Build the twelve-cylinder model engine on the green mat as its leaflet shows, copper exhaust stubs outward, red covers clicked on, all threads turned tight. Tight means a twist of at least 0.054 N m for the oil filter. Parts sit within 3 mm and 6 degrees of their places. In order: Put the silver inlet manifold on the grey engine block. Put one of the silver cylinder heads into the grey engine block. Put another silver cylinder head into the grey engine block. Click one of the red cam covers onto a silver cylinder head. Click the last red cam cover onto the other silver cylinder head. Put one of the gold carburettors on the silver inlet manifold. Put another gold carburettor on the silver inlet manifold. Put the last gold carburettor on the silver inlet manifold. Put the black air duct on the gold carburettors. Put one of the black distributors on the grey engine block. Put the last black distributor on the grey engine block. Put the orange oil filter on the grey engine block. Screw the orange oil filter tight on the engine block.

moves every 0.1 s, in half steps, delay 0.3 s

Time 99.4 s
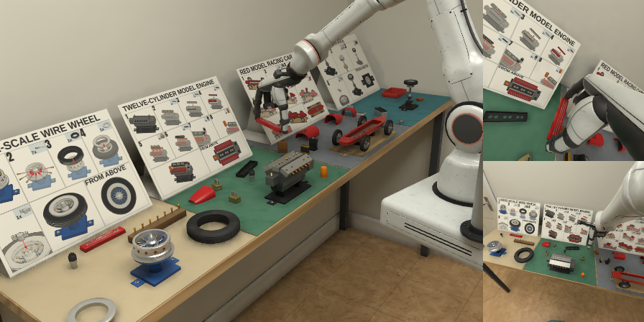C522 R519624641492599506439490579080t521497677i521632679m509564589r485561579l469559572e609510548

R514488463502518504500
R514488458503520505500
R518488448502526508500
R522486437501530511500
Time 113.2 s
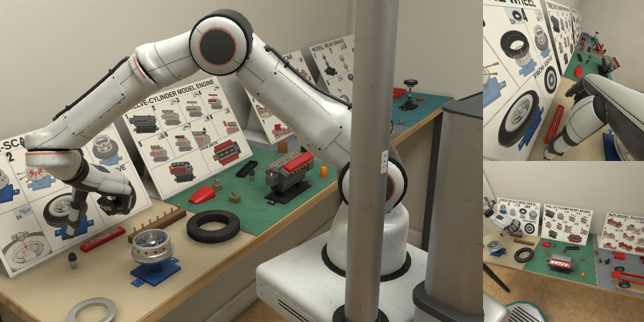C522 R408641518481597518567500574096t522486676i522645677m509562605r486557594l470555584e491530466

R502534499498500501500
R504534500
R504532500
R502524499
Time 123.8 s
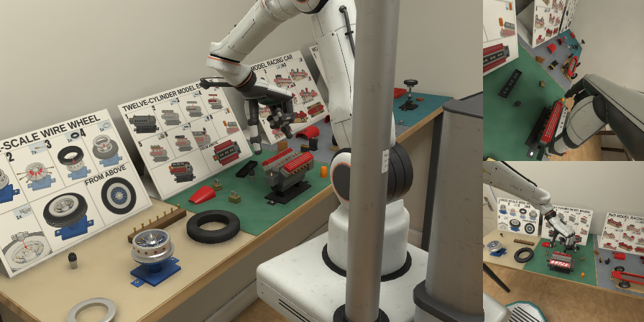C522 R518619583520596483564500577088t521492677i522641679m509562605r486557593l470555584e537509486

R475498485t500511500i500487500
R472500482502502499500t500511500i500487500
R468502477t500511500i500488500
R465504476502502499500t500510500i500487500
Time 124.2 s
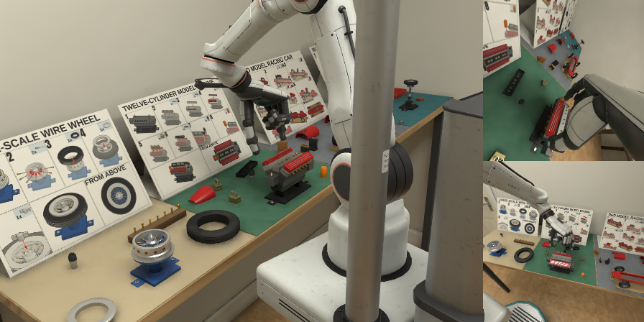C522 R514619580521597484565499576068t521505677i522627678m509562605r486557594l470555584e536509486

R465504476t500510500i500488500
R464506475501502497500t500509500i500488500
R464508475t500509500i500495500
R462512475502502499500t500510500i500495500
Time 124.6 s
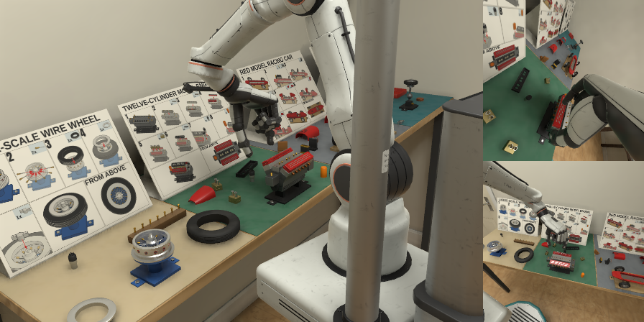C522 R507620576521597485566497575046t521519677i522610678m509562605r486557594l470555584e533510485

R465514476t500502499i500496499
R468516477500502500500t501512498i501483497m500500497r500501497l500500498
R471518480502504499500t500503500i500499500m500501500r500501500l500500501
R472524482t501512498i501492498m500500499r500500499l500500499
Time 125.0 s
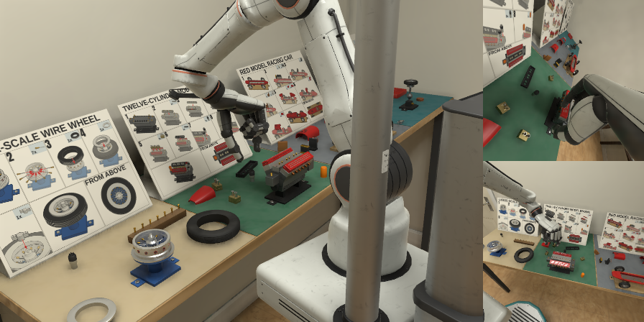C522 R500622571523596487567495574032t521529677i522602678m509561605r486557594l470555584e529511485

R475528483502502499500t499497501i499507502m500500502r500500502l500500501
R480528485i499505501
R483528486500502500500r500500501
R490526492
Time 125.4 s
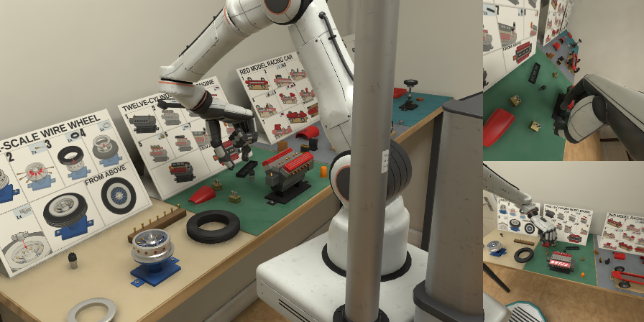C522 R492627567524596488568493573017t522539675i523592676m509562604r486557593l470555584e524513486

R496526495501500502500l501500500
R501524497503500501500
R501522497
R501512497
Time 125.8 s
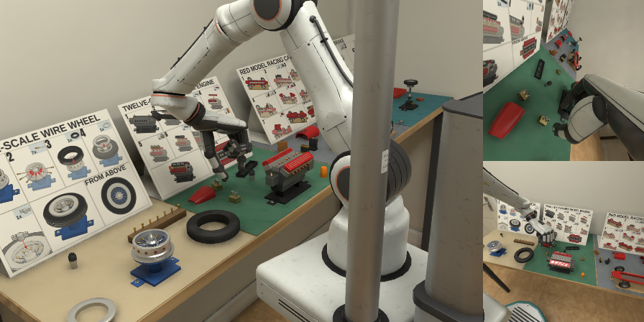C522 R488633565524596488569492572025t521534677i522599678m509562605r486557594l469555584e519516488

hold
hold
hold
R504510500500506500500t500503500i499498500
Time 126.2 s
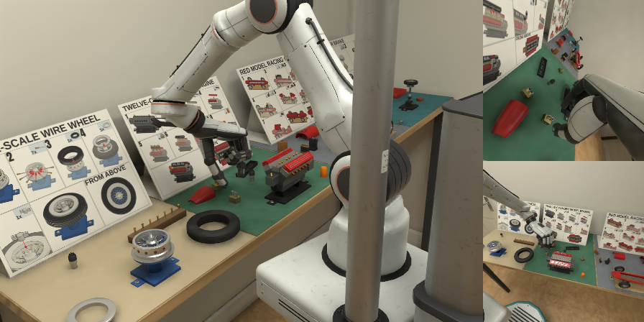C522 R488637564524596489569491572026t521534677i522599678m509562605r486557594l470555584e517518489

R505522502500510500500t500509500i499493500
R505530502500508500500t500512500i500489500
R504532500500504500500t500503500i500495500
R504530500t501509498i502491498m500500498r500500498l500500499
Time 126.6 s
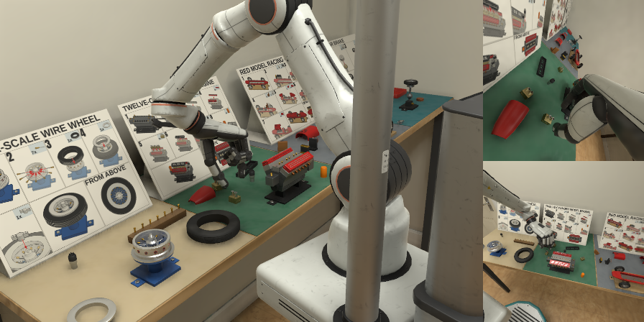C522 R488639564524596488571491570024t521535677i521598678m509562605r486557594l470555584e517518490

R503526501t500501500i500498500m499500500r499500500l500500501
R502518499t500502500i500497500l500500501
R502512499t499498501i499501501m500500501r500500501l500500501
R502504499t501513496i502487496m500500498r500500498l501500498
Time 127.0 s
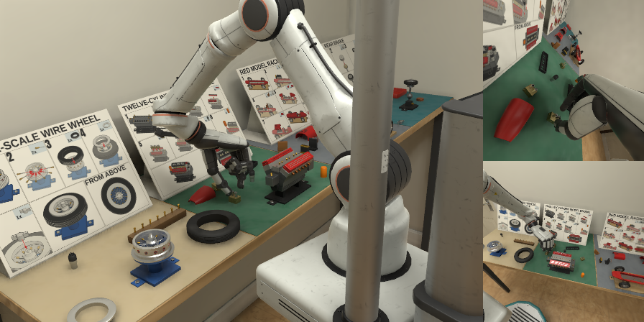C522 R489646565524596487573491568007t522546676i522587677m509562604r486557593l470555584e514521493

Rt500501500i500499500m500501501r501500500l501500500
Rt501507498i501494498m500500499r500500499l501500499
Rt501513496i502488496m500500496r500501496l500501497
Rt500497501i499503501m500500501r500500501l500500501
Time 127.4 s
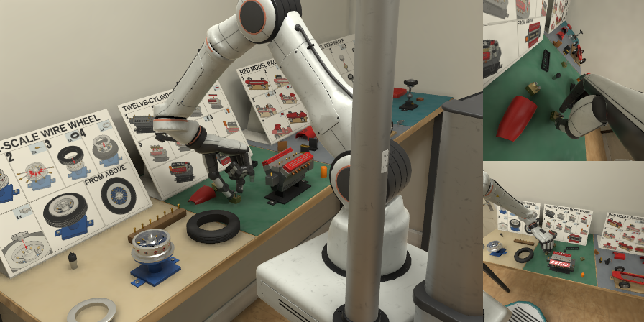C522 R489649565524596487573491568000t522552675i523581676m509561604r486557593l470555584e513522494

Rt499498501i499502501m500501500r500500499l500500499
Rt500503499i500497499m500500496r500501497l500501497
Rt501511497i502490497m500500495r500500496l501501496
Rm500500495r500500496l501501496
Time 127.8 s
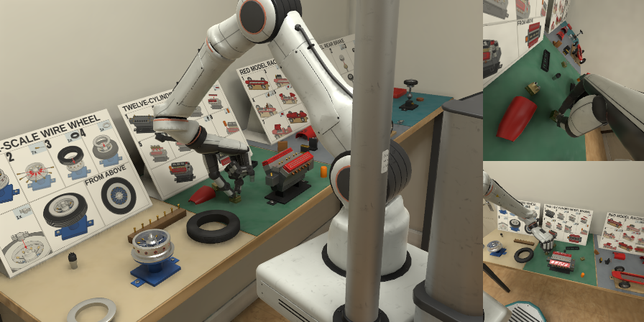C522 R489649565524596487573491568000t522553675i523581676m509562604r486557592l470556583e513522494

Ri501493498m500500496r500501496l501501497
Rm500500496r500501496l501501497
Ri501492498m500500496r500501496l500501497
Rt501508498m500500496r499501496l500501497
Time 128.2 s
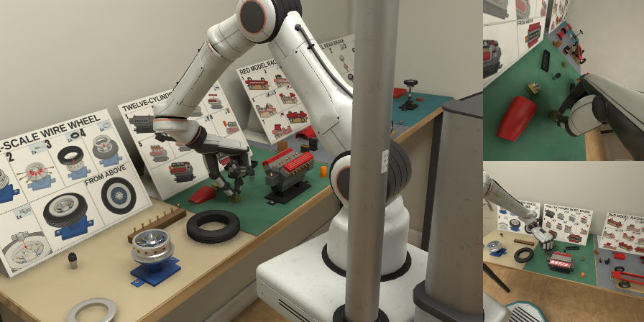C522 R489649565524596487573491568000t522555674i524578676m509562598r486558587l470557579e513522494

Rt501509497m500500496r499501496l500501497
Rt501510497i501492497m500501496r499501497l500501497
Ri501491497r500502498
hold
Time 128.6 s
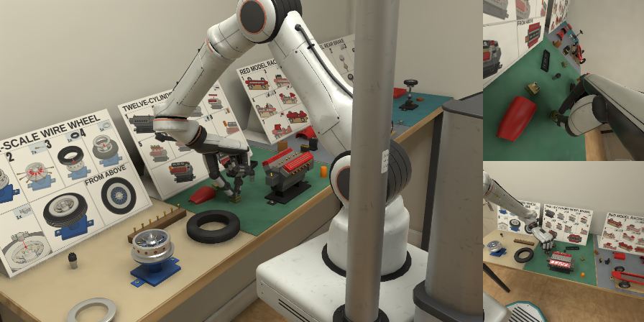C522 R489648565524596487573491568000t522555675i524577676m509563593r486559582l470559575e513522494

hold
R501500497
hold
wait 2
R504478498499494503500
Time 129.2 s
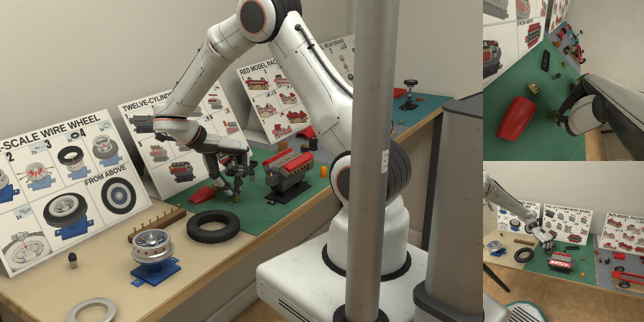C522 R489648565524596487573491568000t522555675i523577676m509564590r486561580l469559572e513522494

R504458498499486503500
R506444499500476504500
R509446500501470506500
R514446502501468506500
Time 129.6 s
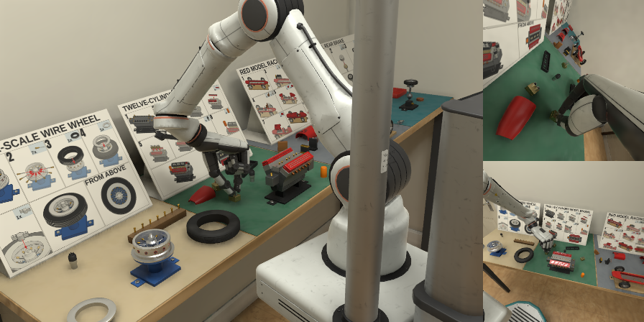C522 R488646565523597488571492570000t522555675i523577676m509564590r486561580l469559572e514521493

R519446502501466506500
R522448505503464505500
R528450507503464505500
R530454508502466504500
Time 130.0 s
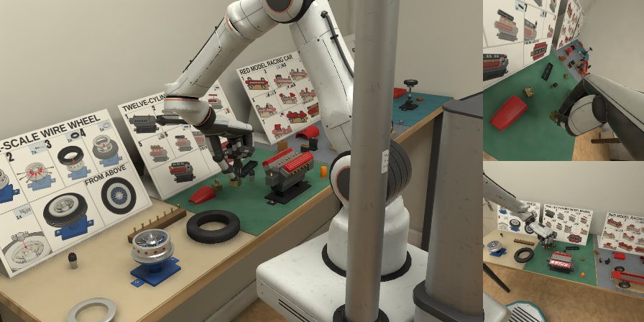C522 R490634565521597493553494585000t522555675i523577676m509564590r486561580l469559572e524513484

R535456508502466504500
R537458509503466503500
R540462510503466503500
R542466514503464501500
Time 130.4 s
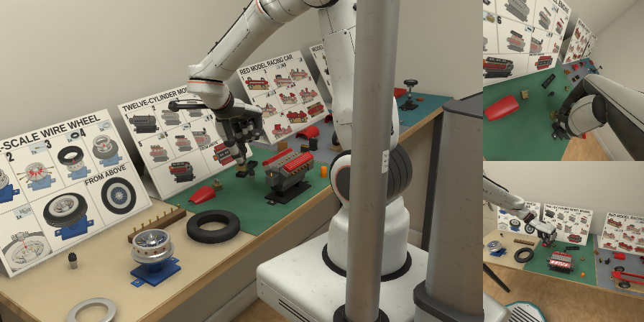C522 R496624567519598499528495596000t522555675i523577676m509564590r486561580l469559572e538506474

R544470515503466501500
R546474514503466501500
R548476513503466501500
R548480513503466501500
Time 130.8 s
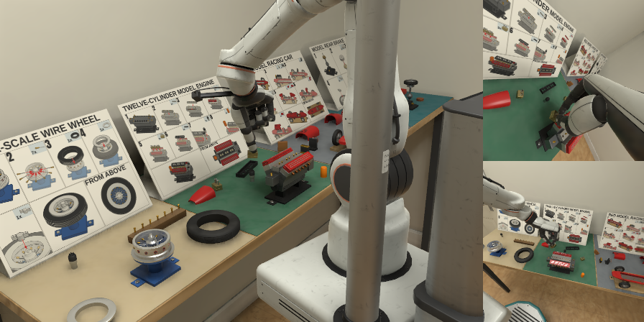C522 R504617570517598506501494600000t522555675i523577676m509564590r486561580l469559572e550503463

R546484514504468500500
R539490513504474498500
R531494510504480498500
R526498508502484499500
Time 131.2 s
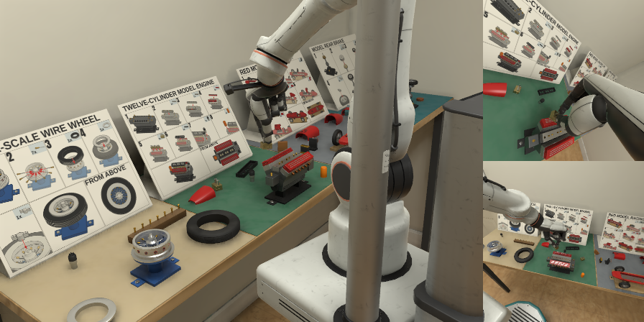C522 R514612574515598511475492597000t522555675i523577676m509564590r486561580l469559572e557503454

R526496508502484499500
R523498507502484499500
R523500507502484499500
R523502507501486497500
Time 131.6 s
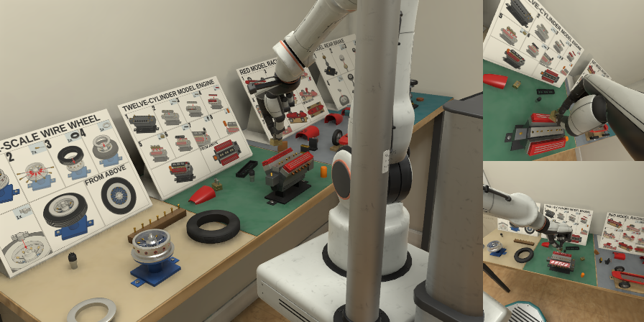C522 R520611576513598516461491591000t522555675i523577676m509564590r486561580l469559572e557503451

R523502507501486497500
R523502507502484499500
R523508507502482499500
R523512507504482498500
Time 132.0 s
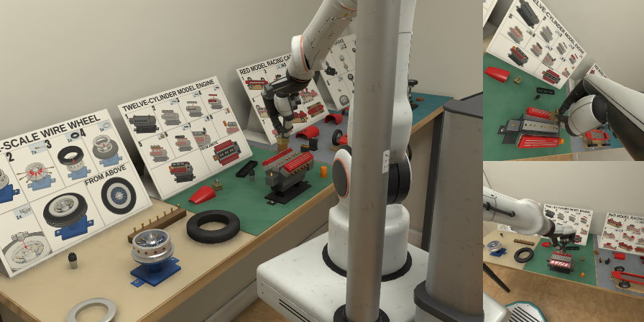C522 R525611578513597518450490586000t522555675i523577676m509564590r486561580l469559572e556503451

R523514507503482497500
R521518508503480497500
R516530506503480497500
R511534504504482498500
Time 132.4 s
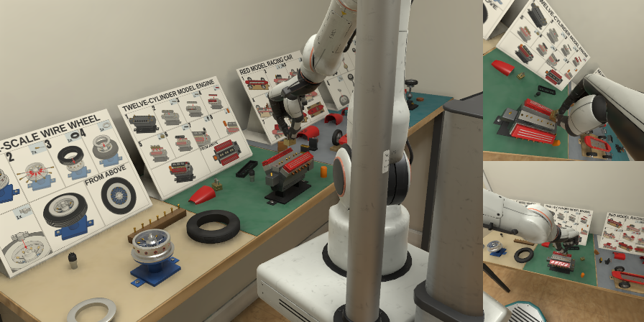C522 R530613580511597522439490579000t522555675i523577676m509564590r486561580l469559572e555503453

R504518500502490499500
R502504499
hold
hold
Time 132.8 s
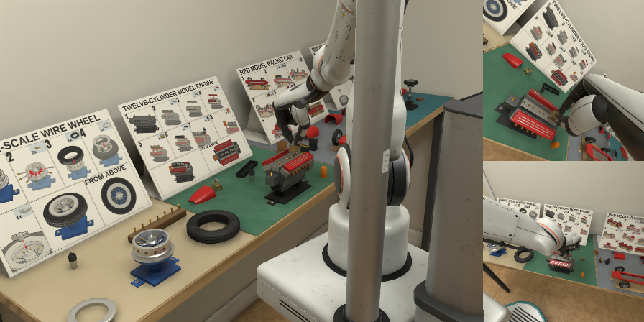C522 R533619582510596525430490570000t522555675i523577676m509564590r486561580l469559572e555503460

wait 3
R499498498
hold
hold
R500500500
R500504500
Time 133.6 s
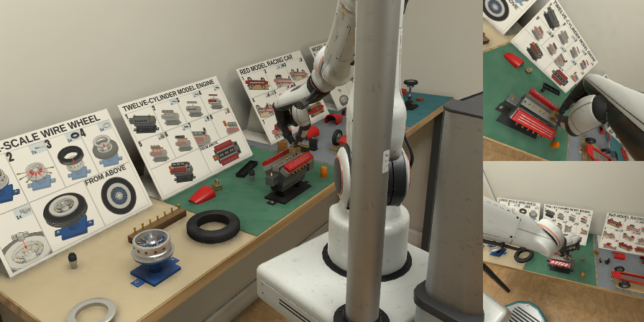C522 R533619581510596525429490569000t522555675i523577676m509564590r486561580l469559572e555503460

R501508502
R501508502
R502508499
R502506499
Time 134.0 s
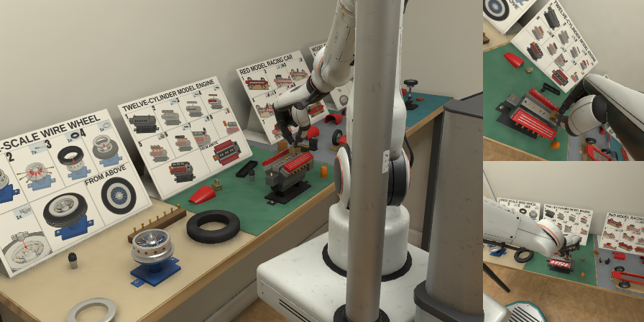C522 R533620582510596525429490569000t522555675i523577676m509564590r486561580l469559572e555503460

hold
R500504500
hold
R497504499
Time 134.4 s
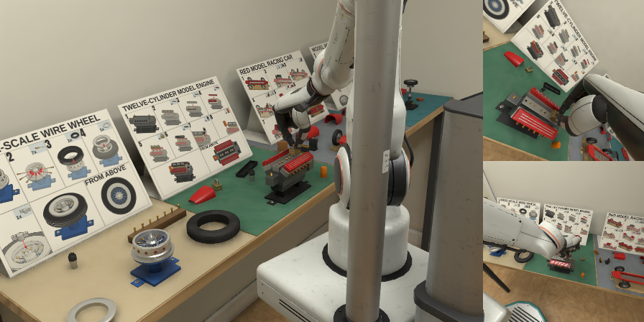C522 R533621582510596525429489569000t522555675i523577676m509564590r486561580l469559572e555503462

R498504496
R500504496
R500500500t502509498i502490497m500500499
hold
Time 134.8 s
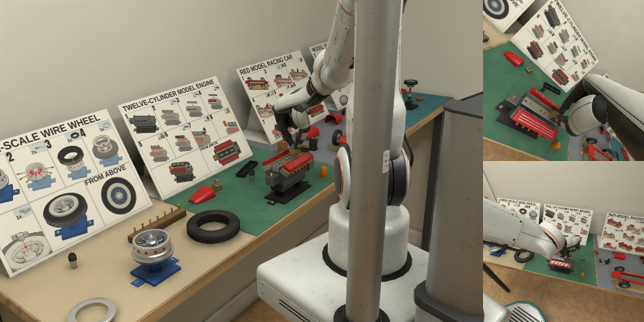C522 R533621582510596525429489569000t521556675i523577676m509564590r486561580l469559572e555503462

hold
Rt502511497i501489496
hold
hold
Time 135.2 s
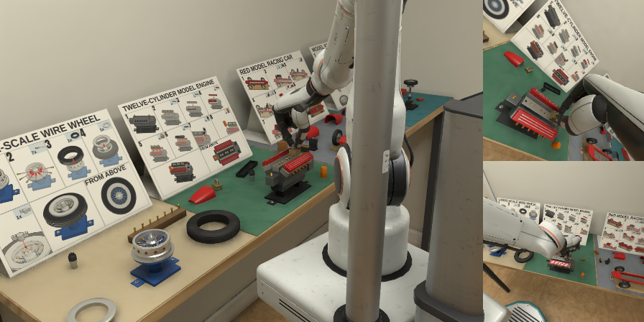C522 R533622582510596525429490569000t522555675i524577677m509564589r486561580l469559572e555503462

hold
R502498499503502501500
R504498500503504503500
R502500499
